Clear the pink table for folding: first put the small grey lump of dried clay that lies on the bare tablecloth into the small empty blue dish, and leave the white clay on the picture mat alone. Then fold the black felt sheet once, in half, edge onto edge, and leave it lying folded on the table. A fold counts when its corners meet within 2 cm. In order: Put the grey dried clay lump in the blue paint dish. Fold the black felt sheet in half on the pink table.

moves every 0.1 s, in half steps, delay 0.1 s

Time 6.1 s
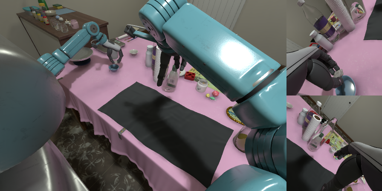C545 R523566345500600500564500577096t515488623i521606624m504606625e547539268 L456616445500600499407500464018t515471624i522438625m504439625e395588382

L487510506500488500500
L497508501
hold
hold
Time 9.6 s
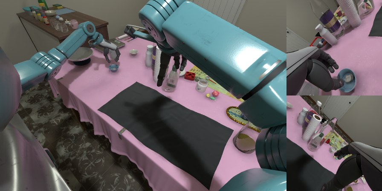C545 R523566345500600500564500577096t515488623i521606624m504606625e546533265 L453614446500600499410500457028t515475624i521431625m504432625e399582377

L502496501e512492495
L502502501e508500498
Le503502499
hold
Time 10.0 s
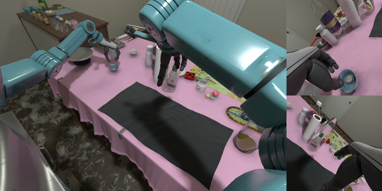C545 R523566345500600500564500577096t515488623i521606624m504606625e546532265 L454614446500600499410500457028t515475624i521431625m504432625e401581376

hold
R520514498t500502501i500498501m500498500 L501490498500496500500t500503500i500498500m500497500
R541532493t500507501i500493501m500492500 L506478494500494500500t500506500i500495500m500494500
R563550490t500511501i500489501m500488500 L514470483500490500500t500505500
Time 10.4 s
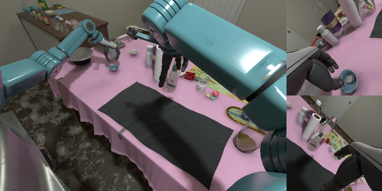C545 R527570344500600500564500577096t515491624i521602625m504604625e548534263 L454612446500600499411500455033t515477624i522429625m504429625e400581376

R578560489500498500500t500512500i500487500m500488500 L525466473500488500500
R583568488t500512500i500489500m500488500 L535468458500486500500
R582570489t500512500i500489500m500488500 L547474446500486500500
R578568492500498500500t500514500i500488500m500488500 L561482434500486500500
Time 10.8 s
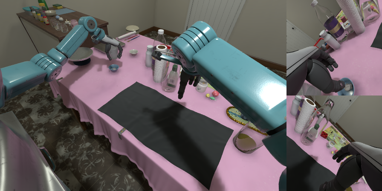C545 R544583342500600500563500578067t515506624i521587626m504588625e555544255 L461605437500600500415500447039t515480624i522426625m504426625e399585375

R575566494t500513500i500489500m500488500e519534467 L569488427500484500500
R569562496501498498500t500501500i500499500m500499500e514526471 L573496420500486500500
R562558496t500510499i500494499m500496499e510528483 L573500420500486500500
R556552500t500499500i500497500m500497500 L574508423500486500500
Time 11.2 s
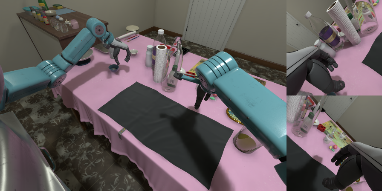C545 R558596341500600500562500578049t515516624i521579625m504580625e558551249 L476604421500600501422500438039t515480624i522426625m504426625e405591372

R550552501500498500500t500503500i500495500m500495500 L578514425500486500500
R546550503t500503500i500498500m500499500 L577520426498486499500
R544550504t501519497i500489498m500495499 L577524429498486499500
R542552508503498499500t500501500i500499500m500498500 L579534435500484500500
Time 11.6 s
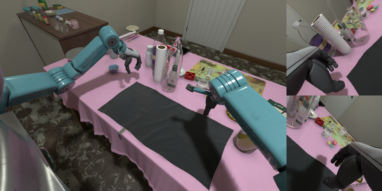C545 R569607341500600500561500579035t515523624i521572625m504575625e559557248 L492608405500600500429500430039t515480624i522426625m504426625e415596367

R539554513t500506499i500496500m500496500 L577540442500484500500
R532550513t499492501i500505501m500501501 L564544461500484500500
R523540513500498500500 L549544479500486500500
R516530512t500494501 L531540495500490500500
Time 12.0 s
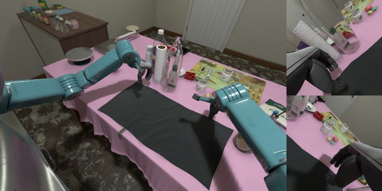C545 R575618343500600500560500580035t515523624i521572625m504573625e558562251 L505617396500600500438500422039t515480624i522426625m504426625e426598360

R510522510 L520530502501492498500
R504512505 L507518504
L502506501
hold
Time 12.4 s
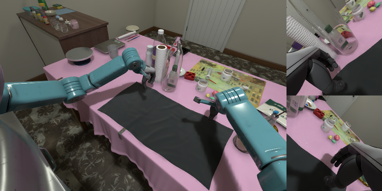C545 R577621345500600501560500580039t515520624i521573625m504574626e557564252 L508621396500600500440501420039t515480624i522426625m504426625e427599359

hold
R503512502e498498503 L502512504
R504526505 L503526506
R504538505 L503538506
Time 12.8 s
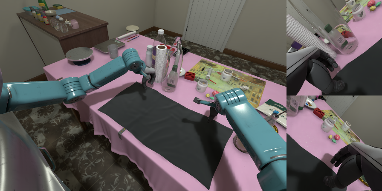C545 R577623345500600501560500580039t515520624i521573625m504574626e557564253 L508624397500600500440501420039t515480624i522426625m504426625e427600358

R502544504498500499500 L501540505
R502534501 L502532504
R500522500 L502520501
L500510500
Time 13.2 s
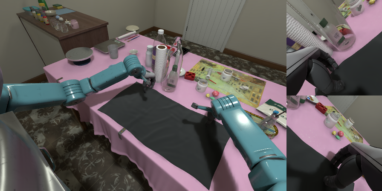C545 R578630345500600500560500580039t515520624i521573625m504574626e556568254 L509630398500600500440500420039t515480624i522426625m504426625e427602357

hold
L500500500
R500500500
hold
R500504500 L500502500
R500506500 L500504500
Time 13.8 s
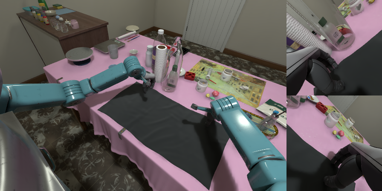C545 R578631346500600500560500580039t515520624i521573625m504574626e556568254 L509631398500600501440501420039t515480624i522426625m504426625e427602357

R500506500 L500506500
R500508500500500500500 L500508500
L500508500499500502500
Li499500500
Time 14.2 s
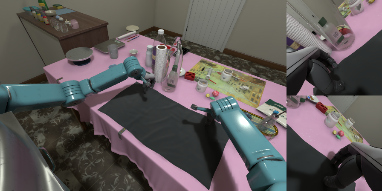C545 R578631346501600500560499580039t515520624i521573625m504574625e556569255 L509631398501600501440501420039t515480624i521426625m504426625e427602357

hold
Ri500501500m500501500
Rt500504500i500498500m500497500 Lt501497500i500502500m500502500
Rt500506500i500495500m500495500 Lt501495500i500505500m500504500
hold
Ri500495500m500495500 Li500505500m500504500
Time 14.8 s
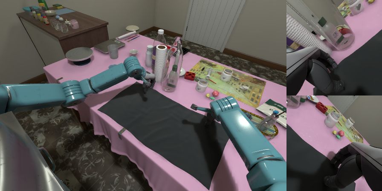C545 R578631346501600500560499580035t515520625i521571625m504571625e556569255 L509631398500600501440501420036t515479624i521427626m504428625e427602357

Rt500501500i500495500m500495500 Lt500496500i500506500m500504500
Ri500495500m500495500 Lt500496500i500506500m500504500
Ri500495500m500495500 Lt500496500i500502499m500504500
Ri500495500m500495500 L498510499t500495500i500501499m500504500
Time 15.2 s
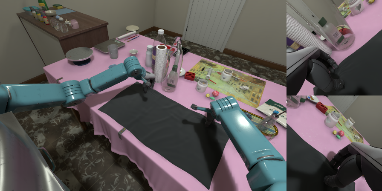C545 R578631346500600500560500580030t515520625i521565626m504565625e556569255 L509631398501600501440501420029t515475624i521430626m504433625e427602357

Ri500494500m500495500 Lt500495500m500504500
R500510500i500494500m500495500 Lt500495500m500504500
Ri500494500m500495500 Lt500495500m500504500
Ri500493500m500494500 Lt500499499m500504500
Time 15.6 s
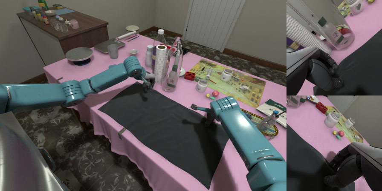C545 R578631346501600501560499580025t514520625i521560626m504560626e556569255 L509631397500600500440500420024t515473625i521430625m504438625e427602357

Ri500492499m500494499 Lm500504500
Ri500497499m500494500 L501508503m500504500
Rm500495500 Lt500499500i500499500m500504500
Rm500495500 Lt501500500m500505500
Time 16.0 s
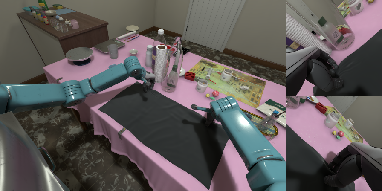C545 R578631346501600501560499580018t514521625i521555626m504553626e556569255 L509631398500600500440500420022t515474624i521431625m504443625e427602357

Rm500494500 Lm500505500
Rt501511498i500494498m500498498 L499508502m500505500
Rt502519496i499489496m500497497 Lm500505500
Rt502525494i499486495m500495497 Lm500505500
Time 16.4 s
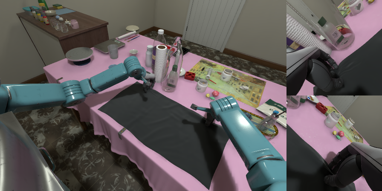C545 R578631346501600500560499580011t514524624i521552625m504548624e556569255 L509631398500600500440500420020t515474624i521431625m504448625e427602357

Lt500499500m500500499
L498510499t501491498i500504499m500502498
Rt502515496i499491497m501496499 Lt501483496i500509498m500504497
R503508499t502516495m501495499 Lt502479494i500512497m500505497
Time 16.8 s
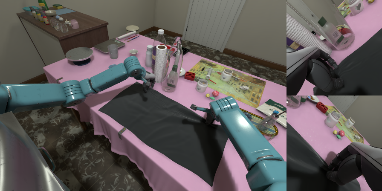C545 R577631346501600500560500580000t515534623i521547623m504546623e556569255 L509631397500600500440500420016t515472624i521432625m504451624e427602357

Ri499490496m501495498
Rt502518494i499489495 Li499507498m501503499
L500506500t500496499m501503500
Ri497490496 Li500504500m500504500
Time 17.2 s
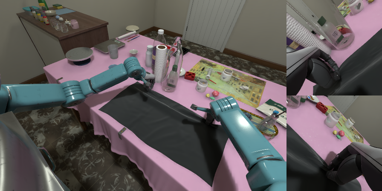C545 R578631346501600500560499580000t516534623i523546624m505544624e556569255 L509632398500600500440500420000t517454619i521441622m505455622e427603357

L500506500t500497500i500504500
L500508500t500495499i500505499m500504499
Rt502518494i500488495 L500510500i500505499
Rm500496498 Lt500494498i500506498
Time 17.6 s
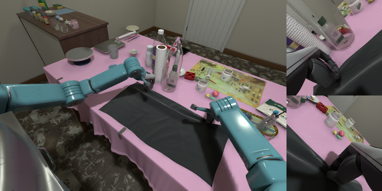C545 R577631346500600500560499580000t515534623i517547624m505544624e556569255 L509632398501600501440501420000t517454620i521443623m504459622e427602356

R503510499 Li500506499
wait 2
Lt500494498i500506498
hold
R504508498 L498508499
R502500497 L498500499t500494498
R500486496 L498486496i499506498
R496468491 L493468492
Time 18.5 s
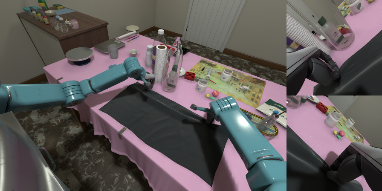C545 R577631345500600500560500580000t515534623i517547624m504544624e556568254 L509631398500600500440500420000t517452620i521444624m504459622e427602357

R490452485 L490452485t500494497
R485452478 L486452480i500507497
R484466479 L486464480t498506504i501500502m500495503e490494510
R493484489
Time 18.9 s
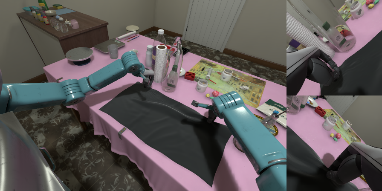C545 R575622342501600500560499580000t515534624i517547624m504544624e558564249 L506622394500600500440500420000t517452620i521443624m504459622e425601358

L497496498i500502501m500491502
Lt499502502i500506500
R500500500 L500500500i500507499m500494501
L500500500t499501500i499503499m500498501
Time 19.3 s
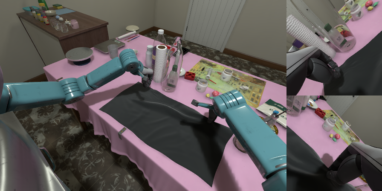C545 R575621341501600500560500580000t515534624i517547624m504544624e558564249 L505621393500600500440500420000t516456624i522444626m504451624e425601359

Lt499497499i499503498
Lm500501500
hold
hold
